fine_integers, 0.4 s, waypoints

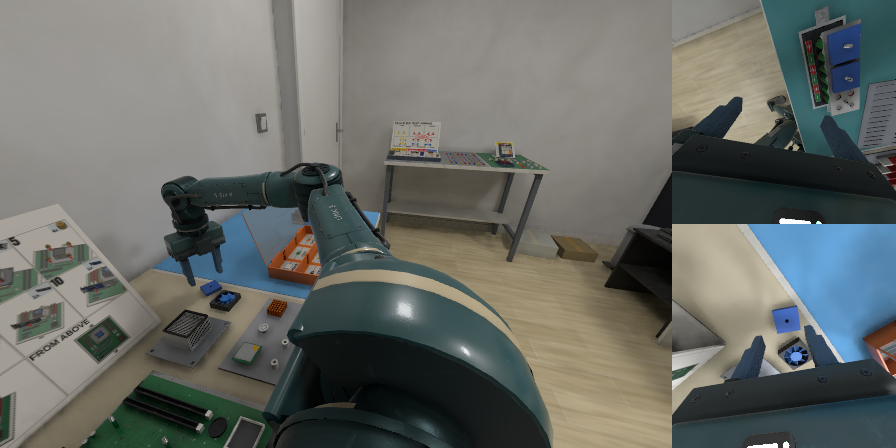R 498 -493 59, 1 0 -100, -43 -90 0, 56. L 141 469 140, 0 0 -100, 87 -50 0, 110. Base. Head -74 26. Camera 54 -88 442, 24 -87 -44, -96 -27 0
49821,-49340,5925,30624,-6968,86,5580,14078,46871,14038,-27188,-15693,40,11000,0,0,0,-12999,4514

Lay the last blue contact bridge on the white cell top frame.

50231,-50042,1615,30459,-7546,-44,5580,14082,46864,14047,-27185,-15694,38,11000,-16,15,2,-12982,4513
